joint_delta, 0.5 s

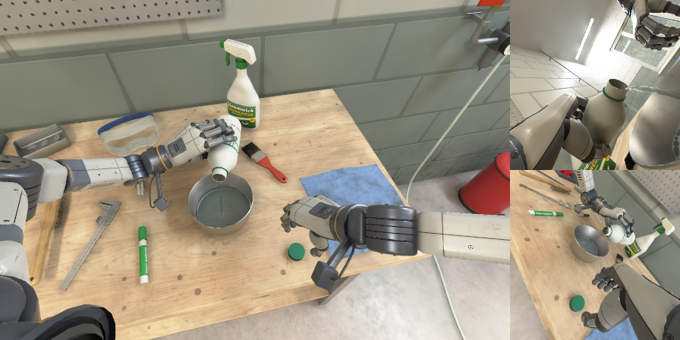R joints 85 41 -116 125 -141 40 -129, 340 -13 91, -1 0 -100, 55 83 0, 54, tips 15 12 124, 21 82 125, 4 81 125, -12 82 122, -28 84 109. L joints 55 55 -103 61 45 65 10, 521 222 115, 72 -52 -46, -12 57 -82, 60, tips 17 -8 124, 21 -84 125, 4 -83 126, -12 -79 121, -28 -88 110. Torso joints 715. Camera 112 21 599, 58 17 -80, 28 -96 0

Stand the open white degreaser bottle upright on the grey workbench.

R499500500500498500501501t500500500i500500500m500500500r500500500l500500500 L603520398544484384757485t500464492i500522497m500511498r500504500l500500500
